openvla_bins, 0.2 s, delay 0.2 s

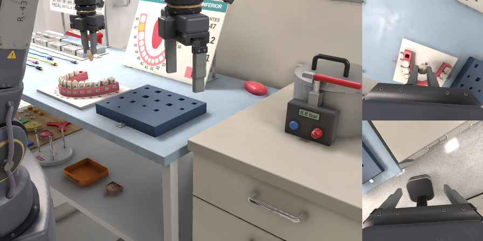R 6 -86 799, 1 90 43, 42 38 -82, 110. L -311 -241 1431, 1 91 42, 89 18 -41, 22. Base. Camera 511, -1 -91 -42

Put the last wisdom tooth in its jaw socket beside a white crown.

128 128 128 128 128 128 255 122 140 138 128 131 129 0 128 128 128
